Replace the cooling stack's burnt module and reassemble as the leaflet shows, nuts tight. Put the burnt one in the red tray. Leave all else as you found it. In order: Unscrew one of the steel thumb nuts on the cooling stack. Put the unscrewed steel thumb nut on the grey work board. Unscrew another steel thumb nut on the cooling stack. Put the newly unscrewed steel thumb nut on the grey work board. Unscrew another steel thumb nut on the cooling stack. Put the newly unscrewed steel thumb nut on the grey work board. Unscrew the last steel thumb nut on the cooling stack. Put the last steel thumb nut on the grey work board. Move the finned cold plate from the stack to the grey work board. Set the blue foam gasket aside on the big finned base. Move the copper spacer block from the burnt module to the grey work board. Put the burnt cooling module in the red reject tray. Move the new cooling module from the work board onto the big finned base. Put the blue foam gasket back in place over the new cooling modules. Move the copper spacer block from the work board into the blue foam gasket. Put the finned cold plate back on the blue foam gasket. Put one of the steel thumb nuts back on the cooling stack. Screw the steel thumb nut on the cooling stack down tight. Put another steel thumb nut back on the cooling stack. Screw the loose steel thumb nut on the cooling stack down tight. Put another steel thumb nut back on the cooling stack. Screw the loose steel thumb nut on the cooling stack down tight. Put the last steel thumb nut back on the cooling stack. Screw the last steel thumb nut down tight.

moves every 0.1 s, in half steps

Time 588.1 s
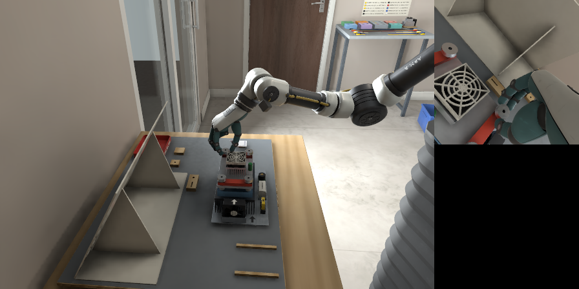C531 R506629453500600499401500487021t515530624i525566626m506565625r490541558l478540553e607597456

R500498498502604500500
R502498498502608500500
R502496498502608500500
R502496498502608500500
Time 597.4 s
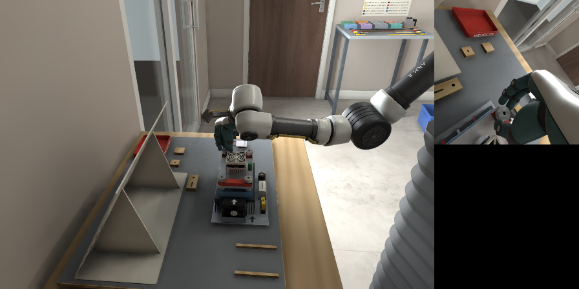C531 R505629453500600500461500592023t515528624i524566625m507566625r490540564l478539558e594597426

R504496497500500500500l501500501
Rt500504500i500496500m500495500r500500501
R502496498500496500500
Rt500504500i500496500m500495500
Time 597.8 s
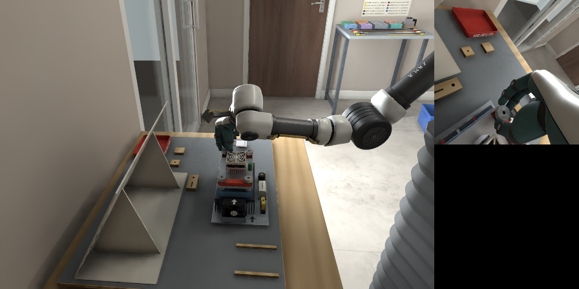C531 R505629452500600500461500592020t515529624i524564625m507564626r490540566l479539559e595597426

R502496500500496500500t500501500i499500500m500498499
R502496498500476500500t500505498i499499499m500497498r500500499l500500499
R502498498500438500500t501510497i499497499m499495497r500500497l500500497
R504498499498406500500t501513496i499495498m499493497
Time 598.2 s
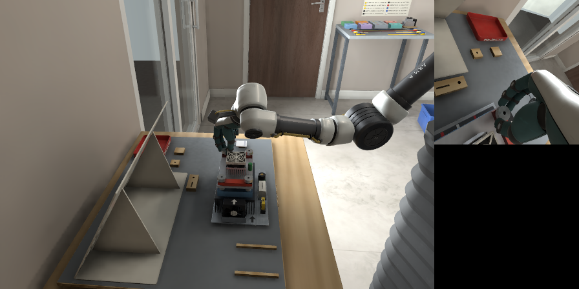C531 R505629452500600500442500581016t516531624i523562625m506562625r490540565l479539558e598599429

R504496501498394500500t500510497i500496499m500494498r500500497
R502496500500392500500t499511497m500494498r500500497l501501498
R502496500500394502500t498512497i499495499m500493498l501501498
R502496500498394502500r500500497l501501498
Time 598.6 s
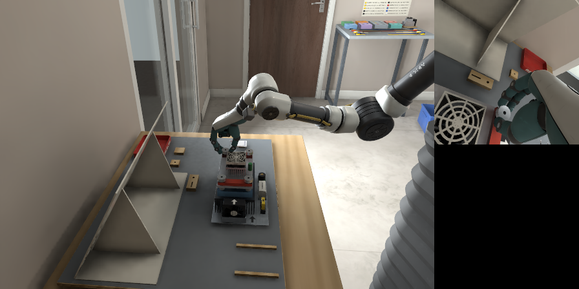C531 R505629452501600500404501528015t517531624i524561625m506562625r490540562l479540556e606601446

R502496500498396500500m500494498r500500497l500500498
R502496500498396500500t498512496l500500498
R502496500498400500500r500501497l500500498
R502496500498402500500
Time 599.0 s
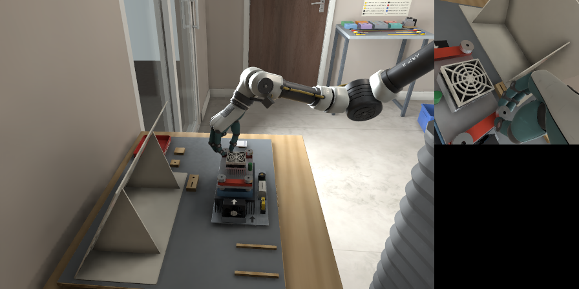C531 R505629452500600501415501448015t517532624i523561625m506562625r491540558l479540553e603593459

R502496500498404500500
R500496500498408500500t497511496r499501499l500501499
R502496498498436500500
R501494496500470500500
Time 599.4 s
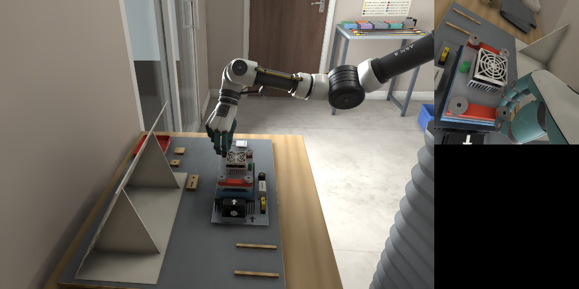C531 R505629452500600500460500409015t516531624i523561625m506562625r490542557l479541552e589583457

R502496498r500501499l500501499
hold
Rt498511497i500497499m500495498
R502496498500502498500t499504499i500499500m500498499
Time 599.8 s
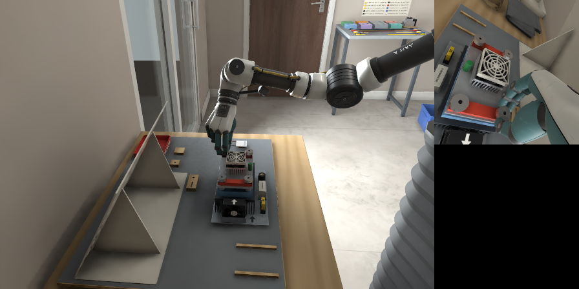C531 R505629452500600500463500407015t516531624i523561625m506562625r490542556l478542551e588582456

R502496498500506500500t500499500i500501500m500501500r500499501l500499501
R502496500500536500500t500497500i500503500m500502500
R502496500500572500500m500502500
R504496499500592500500
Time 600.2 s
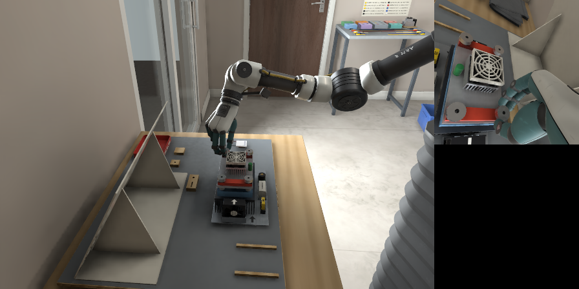C531 R505629453500600500447500415020t516528624i523563625m507563625r490541557l478541552e595587459

R504496497500596500500t500501500
R503496495500598500500
R501498496500600500500
R502498498500604500500m500502500r500499502l501500502
